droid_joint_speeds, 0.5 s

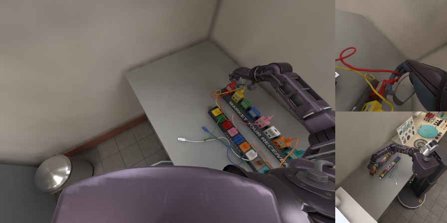R joints 34 59 -39 84 -104 48 160, 535 -325 912, 6 -1 -100, 87 49 5, 3, tips 15 27 91, 15 48 92, 5 37 53, -8 36 47, -18 35 42. Torso joints 734. Base. Head 0 63. Camera 114 -3 1435, 45 0 -89, 0 -100 0

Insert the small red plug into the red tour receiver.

[0.06, -0.01, 0.02, -0.09, 0.13, 0.08, -0.10, 1.00, 0.002, 0.018, -0.013, 0.004, -0.014, -0.012, 0.000, 0.000, 0.000, 0.000, 0.000, 0.000, 0.000, 0.000, 0.002, 0.000, 0.000, 0.000, 0.000, 0.00, 0.00]
